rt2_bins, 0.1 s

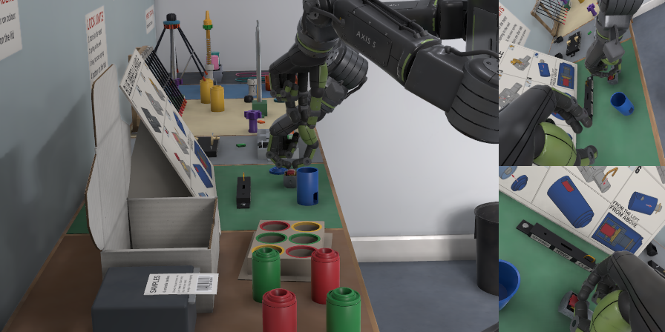R 449 -31 34, 0 0 -100, 99 -11 0, 0, tips 17 37 107, 19 52 108, 7 44 74, -10 40 66, -22 39 59. L 431 176 184, 1 -1 -100, -42 91 -1, 23, tips 15 -28 125, 24 -65 126, 6 -66 125, -10 -40 66, -21 -39 59. Base. Camera 504 1505 486, 2 -96 -28, -100 -1 -2

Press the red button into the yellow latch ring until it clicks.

0 128 128 126 128 128 128 254 128 129 128 128 128 128 128 128 128 128 128 128 128 128 128 128 128 128 128 128 128 194 128 128 128 128 128 128 128 128 128 128 128 128 128 128 128 128 128 128
